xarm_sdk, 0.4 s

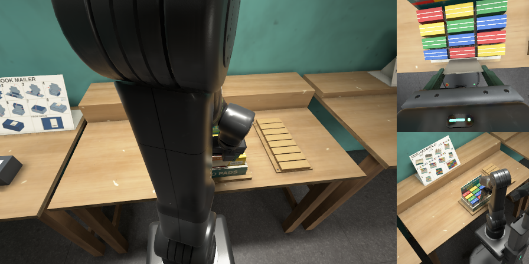R 312 -131 167, 24 7 -97, 2 -100 -7, 89. Base. Head -6 44. Camera -88 -9 698, 71 -8 -70, -11 -99 0
arm.set_servo_cartesian([312.1, -131.2, 166.9, -175.8, -13.7, -0.1])
arm.set_gripper_position(688)
base.move(0.0, 0.0, 0.0)
head.move(-6.3, 44.2)

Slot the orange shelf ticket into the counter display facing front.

arm.set_servo_cartesian([312.2, -130.7, 156.7, -175.8, -13.7, -0.1])
arm.set_gripper_position(620)
base.move(-0.1, -0.1, 0.0)
head.move(-6.2, 44.2)
